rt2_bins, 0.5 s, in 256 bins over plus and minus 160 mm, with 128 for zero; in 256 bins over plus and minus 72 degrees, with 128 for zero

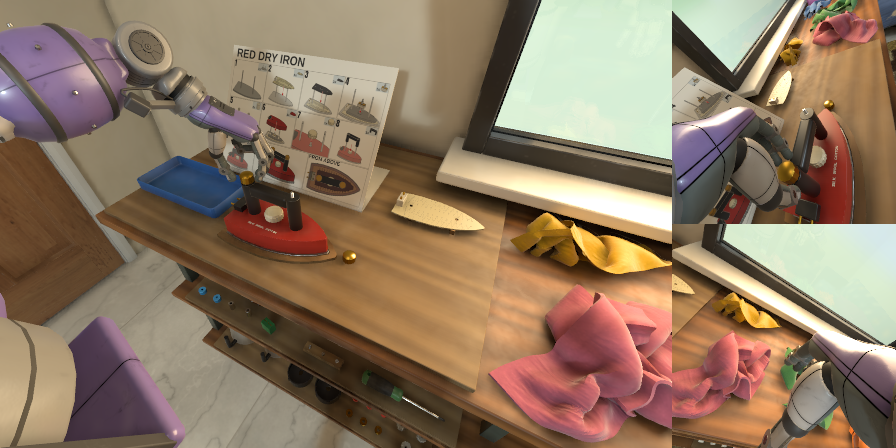R 462 -202 218, 0 0 -100, 100 0 0, 96, tips 15 -12 123, 21 106 124, 4 106 125, -13 107 122. L 418 487 148, -1 1 -100, -78 62 1, 33, tips 15 -23 124, 24 -70 125, 6 -71 125, -10 -41 66. Base. Head 41 43. Camera 175 54 458, 55 48 -68, 65 -76 0

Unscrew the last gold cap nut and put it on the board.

0 128 128 128 128 128 128 0 128 128 128 128 128 128 128 128 128 128 128 128 128 128 128 128 128 22 167 128 128 128 128 128 128 128 128 128 128 128 128 128 128 128 128 128
